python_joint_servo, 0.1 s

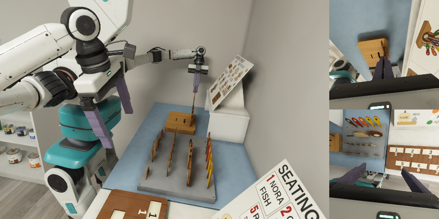R joints 135 83 -93 125 -57 102 -129, 314 -294 280, 17 25 -95, 3 -97 -25, 128. L joints 104 70 -97 55 -64 102 -97, 461 510 169, 3 -44 -90, 100 7 0, 3. Torso joints 380. Base. Camera 529 -724 531, -19 90 -39, 97 24 7
right.servo_j([2.352, 1.445, -1.628, 2.179, -0.997, 1.772, -2.258])
right.gripper.move(0.128)
left.servo_j([1.821, 1.220, -1.694, 0.958, -1.109, 1.785, -1.689])
left.gripper.move(0.003)
torso.move(0.380)
base.move(0.000, 0.000, 0.000)

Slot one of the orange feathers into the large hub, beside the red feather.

left.servo_j([1.813, 1.225, -1.693, 0.975, -1.106, 1.772, -1.680])
left.gripper.move(0.000)
